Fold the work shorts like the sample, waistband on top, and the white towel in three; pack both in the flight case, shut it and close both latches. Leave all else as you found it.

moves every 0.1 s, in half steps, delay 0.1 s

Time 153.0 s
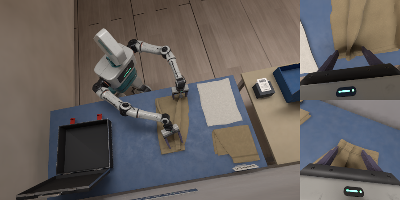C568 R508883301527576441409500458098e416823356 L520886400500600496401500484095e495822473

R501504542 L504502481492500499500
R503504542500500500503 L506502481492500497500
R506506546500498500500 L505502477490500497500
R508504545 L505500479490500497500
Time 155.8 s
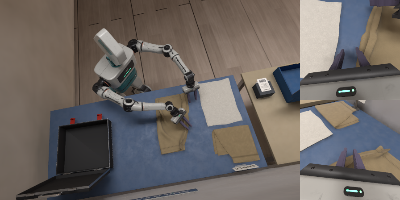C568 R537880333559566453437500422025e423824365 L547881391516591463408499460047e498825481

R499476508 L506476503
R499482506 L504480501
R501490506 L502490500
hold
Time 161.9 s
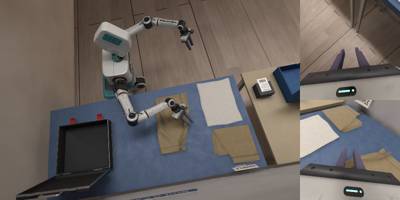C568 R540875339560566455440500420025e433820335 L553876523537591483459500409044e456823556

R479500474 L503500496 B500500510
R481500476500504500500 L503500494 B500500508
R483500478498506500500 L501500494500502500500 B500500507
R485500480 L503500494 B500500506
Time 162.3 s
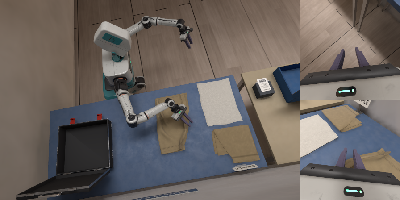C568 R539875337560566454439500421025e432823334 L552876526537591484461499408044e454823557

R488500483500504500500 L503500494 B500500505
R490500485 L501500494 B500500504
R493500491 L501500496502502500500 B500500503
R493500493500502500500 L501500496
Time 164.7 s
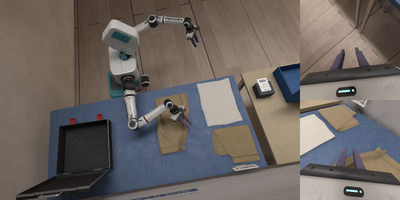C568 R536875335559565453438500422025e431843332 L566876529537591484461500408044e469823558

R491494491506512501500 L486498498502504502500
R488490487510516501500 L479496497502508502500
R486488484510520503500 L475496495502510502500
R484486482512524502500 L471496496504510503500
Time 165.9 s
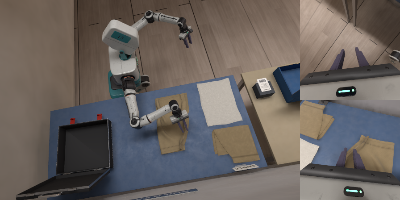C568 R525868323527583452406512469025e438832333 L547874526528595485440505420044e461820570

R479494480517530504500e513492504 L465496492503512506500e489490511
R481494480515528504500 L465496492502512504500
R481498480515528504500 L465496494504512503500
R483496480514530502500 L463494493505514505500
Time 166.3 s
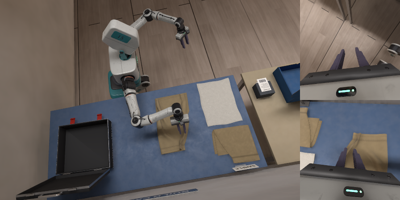C568 R520867318513590459401512496025e441830334 L538873524523596485432505427044e459818573

R483498480515530504500 L463494493505514505500
R484498482517528504500 L465496494504512503500
R482500482516528502500 L465496494504512503500
R483500480514530498500 L465494492505512505500
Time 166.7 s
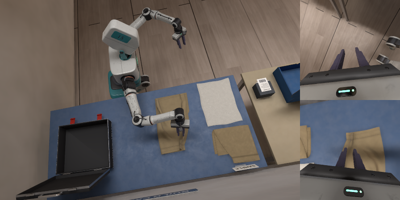C568 R517867315503595468402509516025e443827335 L531872523520597487425506434044e457817575

R485502480511532495500 L465494492503512506500
R485504478511532493500 L465496494502514504500
R485504478513532492500 L465496494504514503500
R485504478513532492500 L465494492505512505500
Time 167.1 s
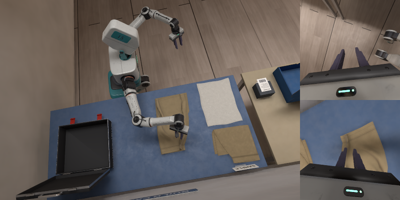C568 R513867310501597477410511541025e442828335 L523871522516598488419506442044e455817577

R485504476513532492500 L465494494505512505500e492488503
R485504476513532492500 L465496494504512503500e491488505
R485506478513532492500 L465496494504512503500e493492505
R487506477513532492500 L465494494505514505500
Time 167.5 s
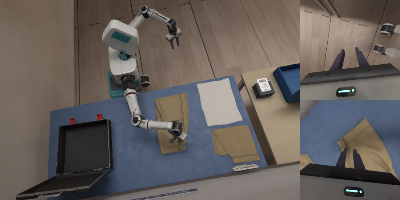C568 R510868305503599487424510564025e441829334 L515869520512599490414506450044e453815578

R489506477513532492500 L465494494505514505500
R489508479511532493500 L465494492502512504500
R490508481511532495500 L465496494502512504500
R492508483513532494500 L465496494504512503500
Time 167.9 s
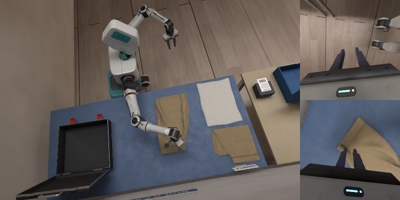C568 R507870300506600496442507581025e440830334 L507868519508599492409504459044e451814579

R496508484513532492500 L465496494505512505500
R498510486513532492500 L463494495505512505500
R500510488511530493500 L465494494504514503500
R503514490507524495500 L465494494504514503500
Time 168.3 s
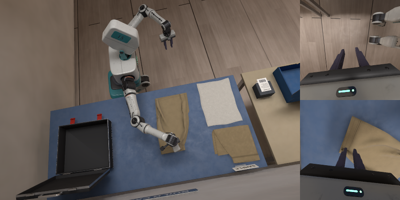C568 R507872297513599505466500594025e439830334 L498867518505600495405503470044e450813580

R503520492506518497500 L465496494505512505500e496488499
R503524492506516497500 L467496494505512505500
R503528494506514497500 L467496494504512503500
R503528496504512498500 L469494494502510504500
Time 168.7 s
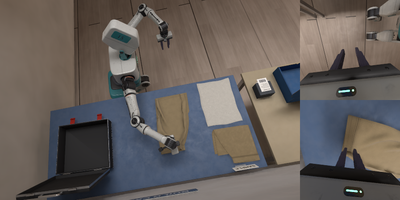C568 R507877295515599507477497597025e439832333 L491866517502600498403502478044e449811580

R504526498502510500500 L475496495502508504500
R504522498502508500500 L479498497502508502500
R504516498502506498500 L486498498502506502500
R500510498502504498500 L492498499
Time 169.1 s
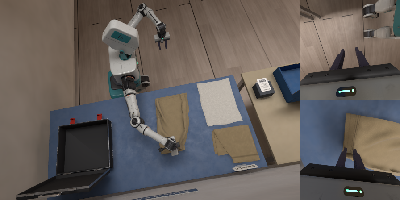C568 R508882295516598508483495598025e438833333 L487865516500600500401500483044e449810580

hold
R500500500500500500500
hold
R502500502
R510502503
R521506503
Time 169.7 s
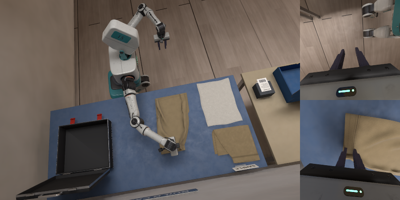C568 R508883295516598508484495599025e439833333 L486865516500600500401500483044e449810580

R527510505
R533510506
R539506507500500498500e536480514
R541504507500500496500e534480514
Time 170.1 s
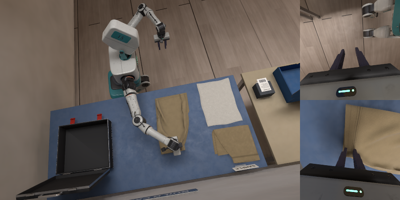C568 R515885296516598508484494599025e446829336 L486865516500600500401500483044e449810580

R543500507501500494500e536486518
R545502508501500494500e537488522
R539500507501500492500e526496513
R525496503501500492509e513500504
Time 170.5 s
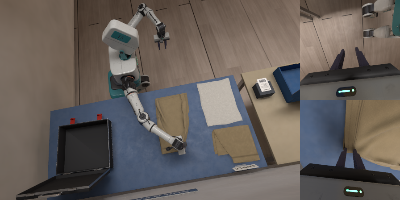C568 R525885298520598509483495598025e453827339 L486865516500600500401500483044e449810580

R508482499
R502466500500502498516
R496462500500500500500
R492470499500500502510
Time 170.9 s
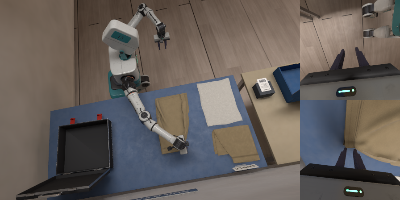C568 R526880298523597509484495599041e454825340 L486865516500600500401500483044e449810580

R486482498500500504500
R479494495501500506507
R471502494501500508500
R465502492501500510507
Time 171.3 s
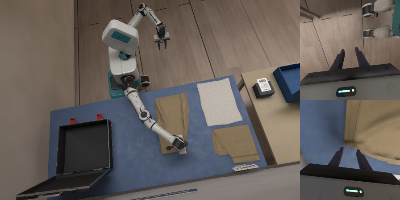C568 R523877297520597510484494598054e454824340 L486865516500600500401500483044e449810580

R456502489501500508500
R454502490501498508504
R457502491501498506500
R465500494501500506500
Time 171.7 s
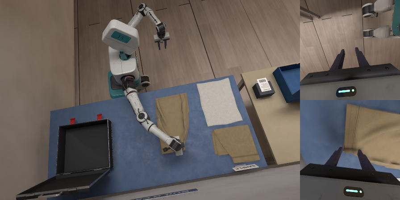C568 R513877295514598511484492598065e448825337 L486865516500600500401500483044e449810580

R479500495
hold
hold
hold
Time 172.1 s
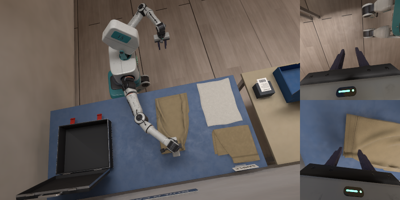C568 R510877294512599511484491598065e447825337 L486865516500600500401500483044e449810580

R496506500
R492514499499500504500
R487520496499500506500
R488524498499498506500
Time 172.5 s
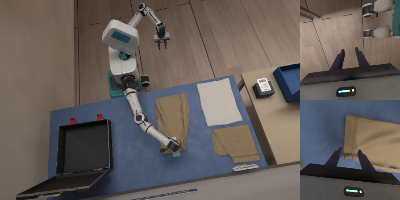C568 R508879294510599510484491598065e446826336 L486865516500600500401500483044e449810580

R490528497499498506500
R492528497497500506500
R494526499
R496526500
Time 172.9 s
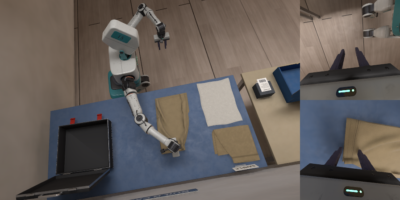C568 R506885293505599509484492598065e445828336 L486865516500600500401500483044e449810580

R498522500
R500518500
hold
hold
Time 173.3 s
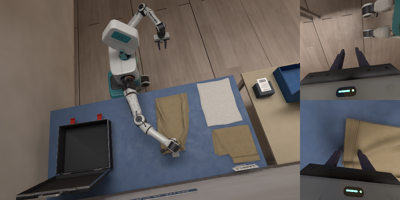C568 R506889293505599508484493598065e444830335 L486865516500600500401500483044e449810580

hold
R500504504502500500495
R499504506502500500489
R499504508
R499504510502500500483 L500500500
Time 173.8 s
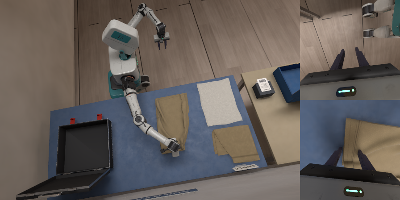C568 R506889294506600508484493598055e443830335 L486865516500600500401500483044e449810580

R499504508
R499504506502500500491
R497504508
R499504506500500500496
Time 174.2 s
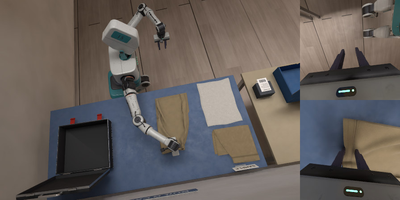C568 R506889296506599509484492598041e442831334 L486865516500600500401500483044e449810580

R499504506
R499504504500500500493
R499504504
R499504504500500500495
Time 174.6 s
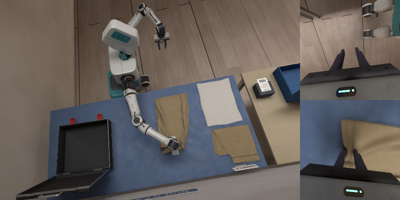C568 R505889297506599509484492598031e441832334 L486865516500600500401500483044e449810580

R497504506
R497506506500500500493
R499504506
R499506504500500500493
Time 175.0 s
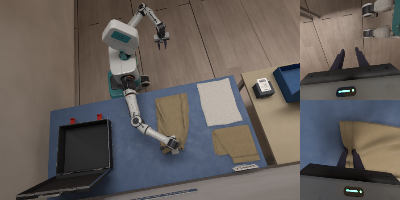C568 R505889299506599509484492598021e439833333 L486865516500600500401500483044e449810580

R499506506
R497506504
hold
R498506502
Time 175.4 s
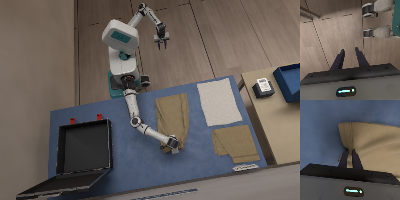C568 R505889299506599509483492598016e438834333 L486865516500600500401500483044e449810580

hold
hold
R500502500500500500500
hold
R500502500
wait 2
R500502500500500500492
R500502500500500500492
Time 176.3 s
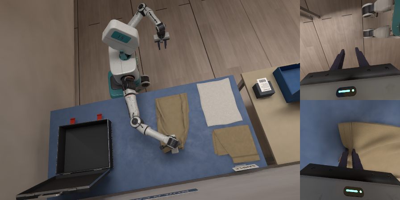C568 R505889300506599508483493598015e438834333 L486865516500600500401500483044e449810580

R500502500500500500492
R500502500500500500494
R500502500500500500494
R500502500500500500494
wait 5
Re504502500
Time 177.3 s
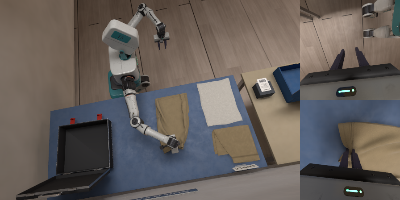C568 R505889300506599508483493598011e438834333 L486865516500600500401500483044e449810580

hold
Re504502500
Re504502500
Re504502500
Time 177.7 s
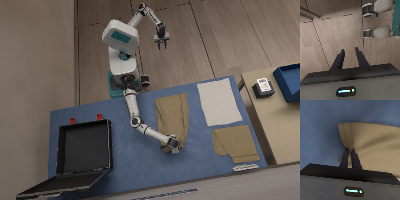C568 R505889300506599508483493598011e438834333 L486865516500600500401500483044e449810580

Re504502500
Re504502500
Re504502500
Re504502500
Re504502500
Re504502500
Re504502500
Re504502500
Re504502500
Re504502500
Re504502500
Re504502500
Re504502500
R500500500e502502500
R500490500e502500500
R500480500498500500500e502498500
R500470502e502496500
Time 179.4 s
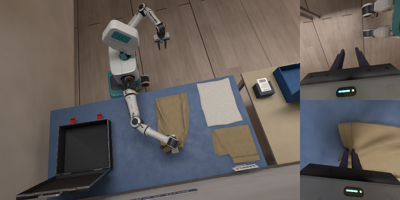C568 R505887300506599508483493598011e438834333 L486865516500600500401500483044e449811580

R499464506496500500500e500496500
R499460508494500501500e496498499
R498456512494500499500e496498499
R496452517492500499500e492500497
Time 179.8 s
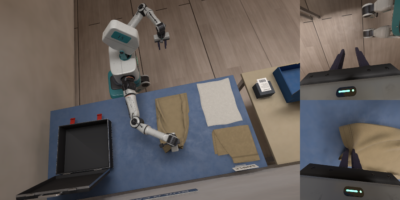C568 R505878302507600504483497599011e437834333 L486865516500600500401500483044e449810580

R497448521490500499500e494498497
R495450525488500500500e494500499
R496450529488500500500
R494452531488500498500e496500499
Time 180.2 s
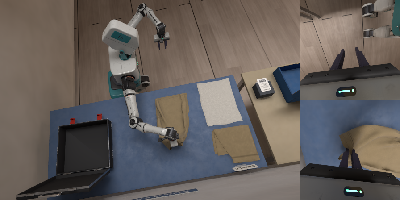C568 R504868306508600496483506598011e435834332 L486865516500600500401500483044e449810580

R492454535488500498500e494502499
R493458537488500498500e453418498 Le500498504
R493460539488500500500e444392503
R490452552484500500500e433368508
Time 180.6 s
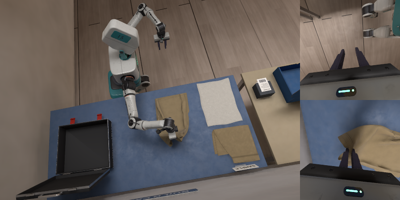C568 R503861312509599489484512598011e433834332 L486865516500600500401500483044e449810580

R495416573475498497500e432332519
R502386596467496494500e437298530
R513368621459492495500e447272547
R524366644455486498500e463260561
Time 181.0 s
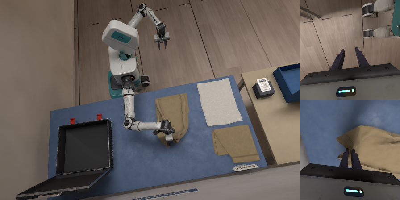C568 R496864311510599490491511599011e421828331 L486865516500600500401500483044e449810580

R535374665456482500500e485272570
R539396679458480501500
R534428671466482502500
R517464635478486503500
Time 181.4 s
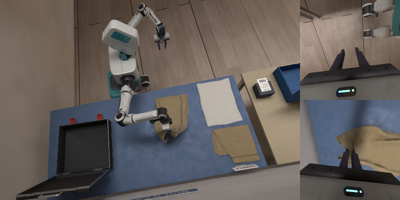C568 R498845334512594467486535593011e418798340 L486865516500600501401500483044e449810580

R496488567492496499500
R492494531500500496500
R494492531496500499500
R494494529494500499500
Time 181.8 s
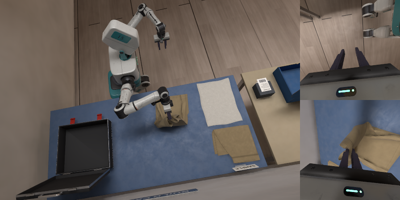C568 R497843345513592462485540590011e419792344 L486865516500600500401500483044e449810580

R495498521
R497500510
hold
hold
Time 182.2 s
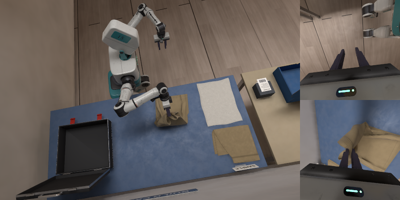C568 R497843349514591460485542590011e419791345 L486865516500600500401500483044e449810580

hold
hold
hold
hold
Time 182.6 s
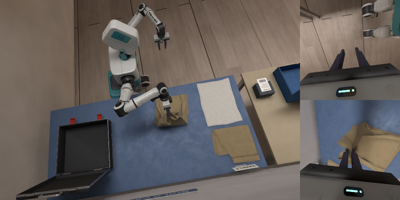C568 R497843349514591460485542590011e419791345 L486865516500600500401500483044e449810580

hold
hold
hold
hold
R497498510498500500500
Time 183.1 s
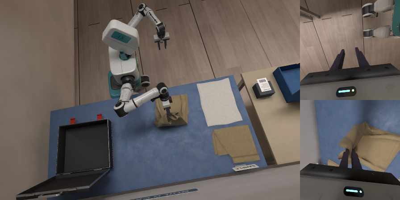C568 R497843349514591460485542590011e419791345 L486865516500600500401500483044e449810580

R496498519
R495500525498500500500
R496502529498500498500
R494502535498500498500
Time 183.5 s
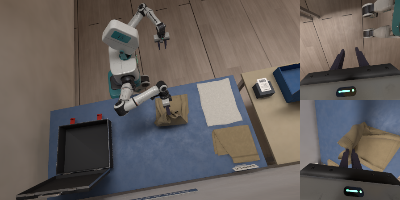C568 R496843353514590458485543589011e420788347 L486865516500600500401500483044e449810580

R493502539498500500500
R491504543496500500500
R490504548
R490506550498500498500
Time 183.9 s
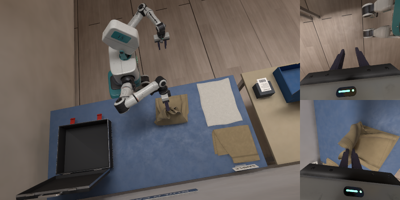C568 R494844362514588456485546587011e422783352 L486865516500600500401500483044e449810580

R490508550496500499500
R490512550496500500500e525484521
R492516549496500500500e536494512
R492520549496500499500e540496511
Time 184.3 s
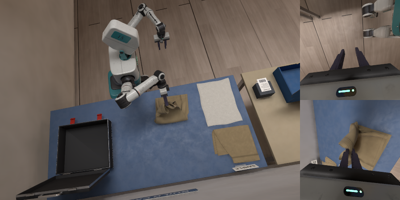C568 R492846374515587452486549586011e428779356 L486865516500600500401500483044e449810580

R492522547496500499500e540496515
R492524545e542498515
R491526543498500500500e542498517
R491528541496500499500e545500521
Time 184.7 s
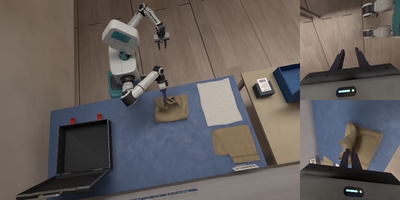C568 R491851384515585449486552584011e437778360 L486865516500600500401500483044e449810580

R493532541e547502522
R495534539498500500500e549504524
R493538537498500500500e552506526
R494540535498500498500e554510528
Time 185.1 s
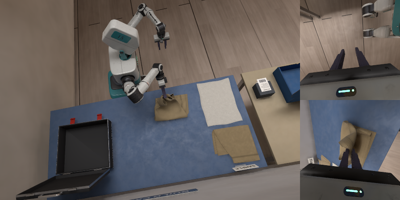C568 R489859393515583446486556582011e449778366 L486865516500600500401500483044e449810580

R494540533498500498500e554514528
R494540529498500500500e551520524
R495540527e549524520
R497540523e546526516
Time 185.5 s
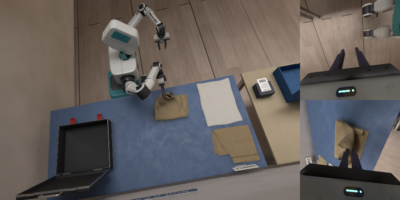C568 R488868400516582444487558581011e461782372 L486865516500600500401500483044e449811580

R496536519e544530511
R496532517e539532507
R498530514e535532506
R499526510e525522509
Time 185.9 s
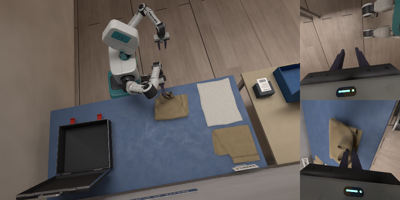C568 R487875404516582445487557581011e470789374 L486865516500600500401500483044e449810580

R499520508
R499510504
hold
hold
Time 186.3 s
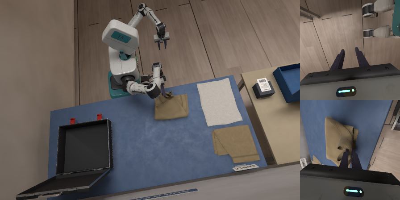C568 R487879405516582445487557581011e472790376 L486865516500600500401500483044e449810580

R500500500
R500502500
R500508500506498501500
R500512500514498502500
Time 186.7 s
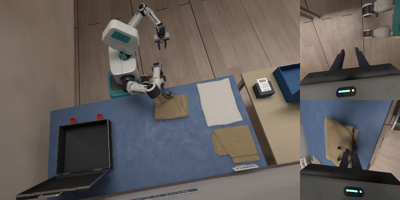C568 R487880405516582445487557581011e471791374 L486865516500600500401500483044e449810580

R500514500516500502500
R500514502516500502510
R501510506515500504500
R499508508515500504514
